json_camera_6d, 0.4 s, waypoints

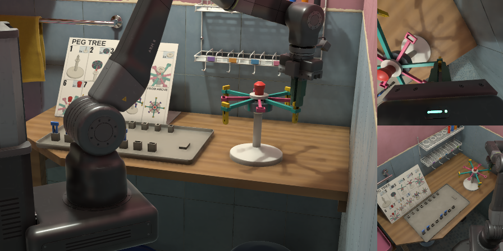R 291 -66 1516, -3 94 34, 66 28 -70, 7. Base. Camera 609, 1 -95 -31
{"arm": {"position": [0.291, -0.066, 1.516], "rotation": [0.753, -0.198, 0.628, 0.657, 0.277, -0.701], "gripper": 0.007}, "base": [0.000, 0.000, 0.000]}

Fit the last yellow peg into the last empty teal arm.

{"arm": {"position": [0.291, -0.059, 1.520], "rotation": [0.755, -0.194, 0.626, 0.655, 0.275, -0.704], "gripper": 0.000}, "base": [0.000, 0.000, 0.000]}
